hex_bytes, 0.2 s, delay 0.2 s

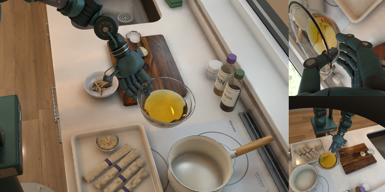R 51 857 757, 51 78 -37, -63 63 45, 1, tips 0 -8 142, 35 6 146, 12 12 146, -12 12 146, -35 5 145. Camera 999, 4 76 65, 100 -6 0

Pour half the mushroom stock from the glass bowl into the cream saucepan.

96870A80B78E7C47B3FFF8007F180D8008008008007F37FD8007F37FA800800800
